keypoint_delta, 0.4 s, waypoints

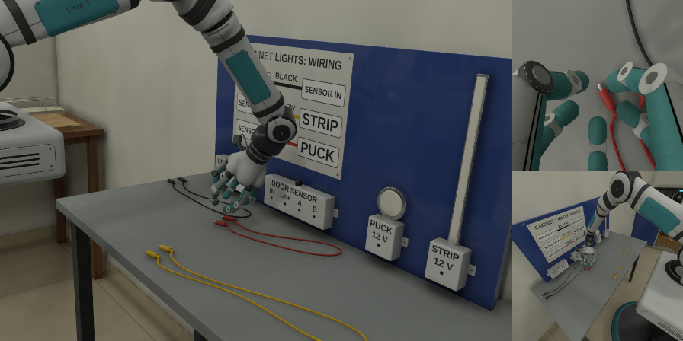R -56 433 1186, -49 84 25, 74 55 -39, 36, tips 0 -26 147, 25 -8 147, 15 21 146, -15 21 146, -25 -8 146. Base. Camera 1301, 2 29 96, 100 -5 0

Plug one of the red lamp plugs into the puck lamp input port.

R496523495499497508504502502t500498500i502499500m500500500r500500500l498500500 B500500500
